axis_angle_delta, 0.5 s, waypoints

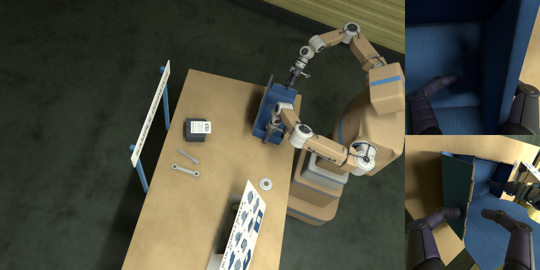R 440 -160 935, 13 72 -69, -13 70 71, 33, tips 0 -28 131, 0 22 131. L 444 115 803, 1 3 -100, -1 100 3, 49, tips 0 33 133, 0 -33 131. Base. Camera 557 1094 2525, 13 -43 -89, -92 -38 6

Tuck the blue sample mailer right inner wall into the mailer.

right position: 0.0 -5.8 -0.9; rotation: 0.94 -0.22 0.25 2.5; gripper: 2.8; thumb: 0.0 0.5 -0.1; index: 0.0 0.0 0.0
left position: -0.3 0.4 -1.2; rotation: 0.98 0.20 -0.03 1.9; gripper: 5.3; thumb: 0.0 -0.3 -0.1; index: 0.0 -0.6 0.7
base: 0.0 0.0 0.0
